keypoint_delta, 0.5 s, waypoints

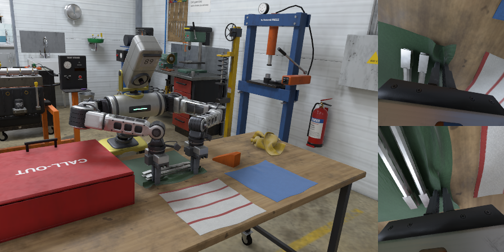R -102 559 1109, 0 100 0, 58 0 -82, 10. L 53 559 1217, 0 100 -1, 58 -1 -82, 9. Base. Camera 573, 1 28 96, 100 -5 0

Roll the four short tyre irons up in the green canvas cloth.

R499502502501500496495500504 L499502503495500506501500498 B500500500
